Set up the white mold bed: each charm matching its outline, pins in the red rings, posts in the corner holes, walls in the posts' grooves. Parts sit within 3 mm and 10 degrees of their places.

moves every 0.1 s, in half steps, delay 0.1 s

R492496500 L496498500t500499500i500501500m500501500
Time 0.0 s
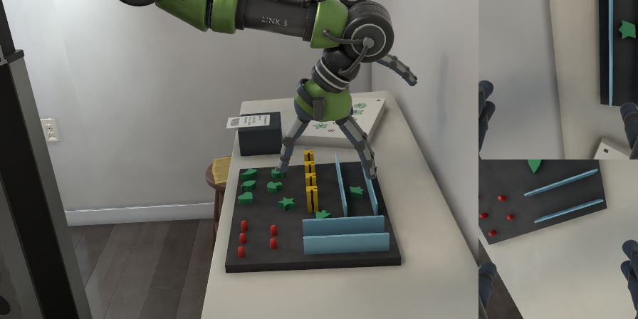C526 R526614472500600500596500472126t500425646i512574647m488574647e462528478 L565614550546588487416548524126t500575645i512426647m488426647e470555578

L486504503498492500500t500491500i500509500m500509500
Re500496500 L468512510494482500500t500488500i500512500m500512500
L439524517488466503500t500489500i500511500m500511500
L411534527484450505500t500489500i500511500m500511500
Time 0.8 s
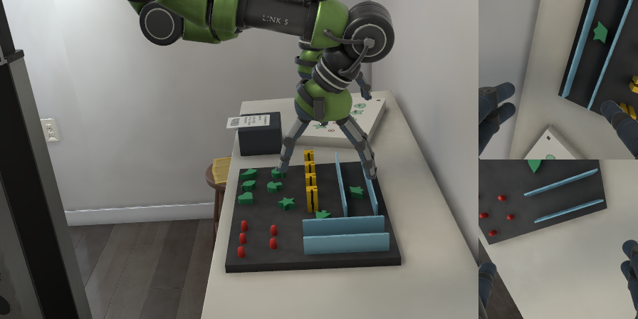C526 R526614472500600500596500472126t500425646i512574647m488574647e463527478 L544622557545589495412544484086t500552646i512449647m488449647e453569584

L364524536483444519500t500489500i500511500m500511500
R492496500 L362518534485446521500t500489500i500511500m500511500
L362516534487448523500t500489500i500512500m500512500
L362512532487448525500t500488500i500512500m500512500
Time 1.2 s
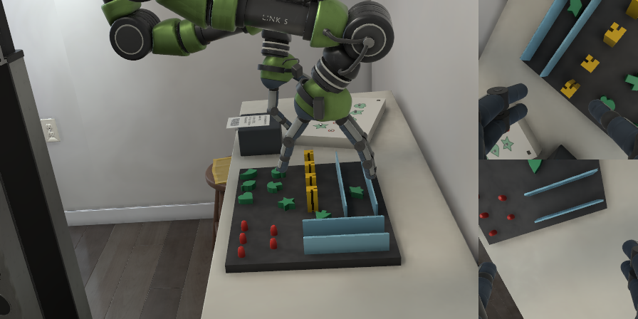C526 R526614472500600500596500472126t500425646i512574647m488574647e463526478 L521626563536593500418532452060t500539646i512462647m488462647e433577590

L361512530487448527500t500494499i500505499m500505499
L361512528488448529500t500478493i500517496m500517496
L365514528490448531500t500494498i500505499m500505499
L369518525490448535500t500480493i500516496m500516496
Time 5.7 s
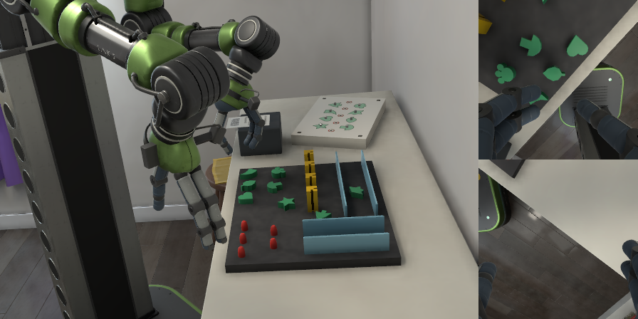C526 R470614439500600500563500422126t500425646i512574647m488574647e421527480 L488636550500600500413500450037t500528645i512474647m488474647e436580614

L508584500
L506570500
L504552500
L500530500
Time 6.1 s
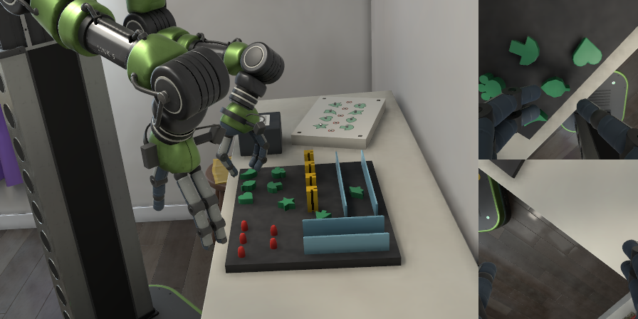C526 R470614439500600500563500422126t500425646i512574647m488574647e421527480 L489650550500600500414500449037t500528645i512474647m488474647e438580612

L498514500
hold
hold
hold
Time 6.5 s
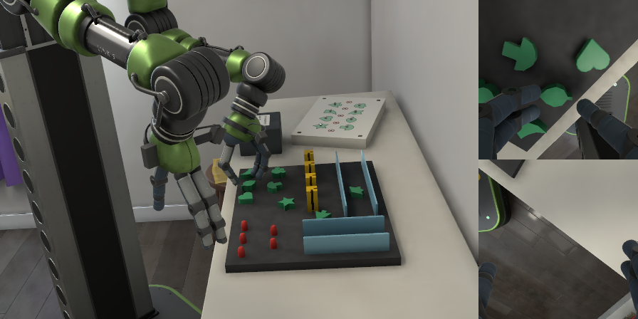C526 R470614439500600500563500422126t500425646i512574647m488574647e421527480 L490654550500600500414500449037t500528645i512474647m488474647e439580612

L500516502
L500530500500498498500t500496500i500504500m500504500
L500530500t500490500i500505500m500505500
L498518500t500496500i500505500m500505500
L498506500500500500500t500495500i500505500m500505500
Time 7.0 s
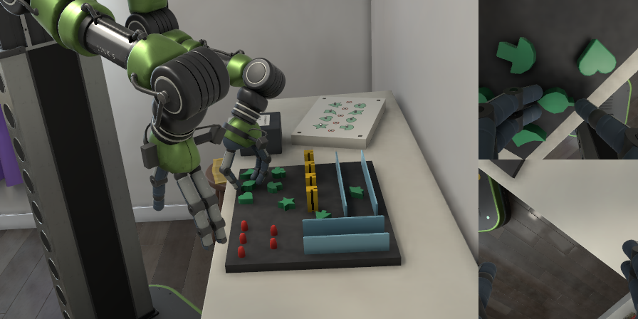C526 R470614439500600500563500422126t500425646i512574647m488574647e421527480 L490658550500600500414500449031t500524645i512476647m488476647e439580611

Lt500497499i500504499m500504499
Lt500488496i500509497m500509497
Lt500480492i500514495m500514495
Lt500479491i500515494m500515494
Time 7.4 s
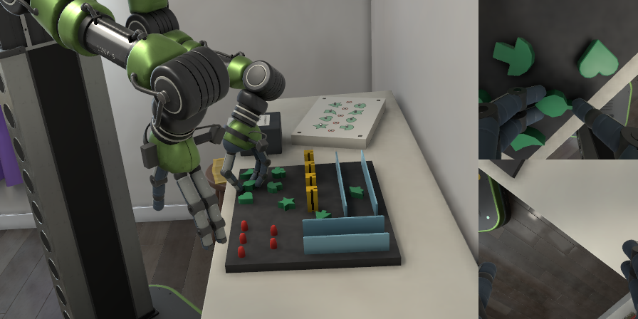C526 R470614439500600500563500422126t500425646i512574647m488574647e421527480 L490659549500600500414500449025t500521645i512479646m488479646e440580611

Li500516494m500516494
hold
hold
L502480506500510498500
L507462512498520496500
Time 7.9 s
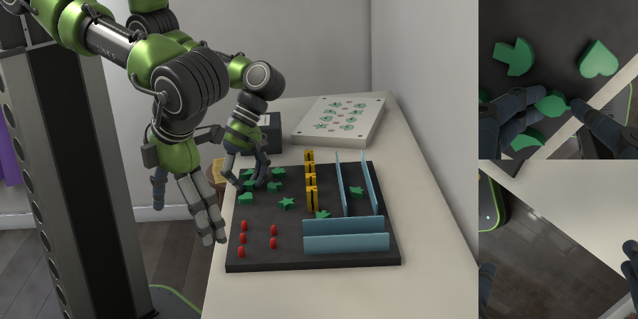C526 R470614439500600500563500422126t500425646i512574647m488574647e421527480 L490659549500600500414500449024t500520644i512479646m488479646e440580611

L520448529489536485500
L533446546483548475500
L546452566482558463500
L556460577486562459500
